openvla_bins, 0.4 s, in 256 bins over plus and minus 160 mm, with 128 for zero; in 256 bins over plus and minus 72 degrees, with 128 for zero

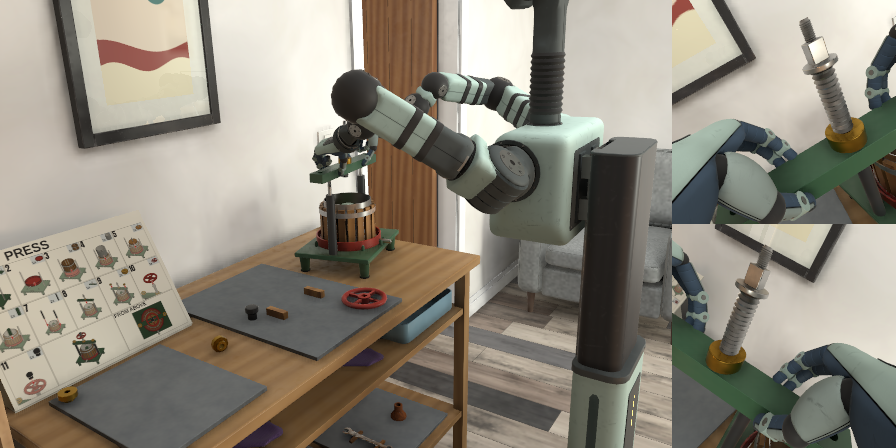R 55 -169 1591, -35 94 2, -86 -33 40, 31, tips 12 19 105, 19 63 105, 4 61 105, -8 37 47. L -9 -135 1493, 5 70 71, 86 33 -39, 31, tips 12 -16 105, 20 -60 106, 5 -59 105, -9 -36 46. Base. Camera 643, -5 -95 -30

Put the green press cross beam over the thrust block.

139 113 191 126 123 125 50 128 128 128 128 128 128 128 128 128 128 128 128 144 113 190 127 124 126 50 128 128 128 128 128 128 128 128 128 128 128 128 128 128 128
